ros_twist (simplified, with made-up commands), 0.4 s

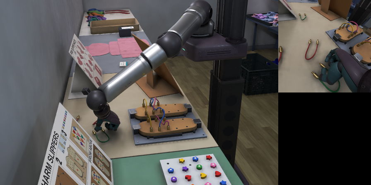R 557 250 10, 35 -20 -91, -78 -60 -17, 12, tips 17 28 106, 17 67 108, 6 43 74, -10 40 66, -22 39 59. Base. Camera 516 1369 689, -10 -90 -42, -99 13 -4

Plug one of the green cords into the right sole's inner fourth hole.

twist: {linear: {x: -0.001, y: -0.002, z: -0.023}, angular: {x: 0.00, y: 0.00, z: 0.00}}
gripper: {position: 0.006}
thumb: {thumb_x: 0.000, thumb_y: 0.011, thumb_z: 0.000}
index: {index_x: 0.000, index_y: -0.011, index_z: 0.001}
middle: {middle_x: 0.000, middle_y: 0.000, middle_z: 0.000}
ring: {ring_x: 0.000, ring_y: 0.000, ring_z: 0.000}
little: {little_x: 0.000, little_y: 0.000, little_z: 0.000}
cmd_vel: {linear: {x: 0.000, y: 0.000}, angular: {z: 0.000}}
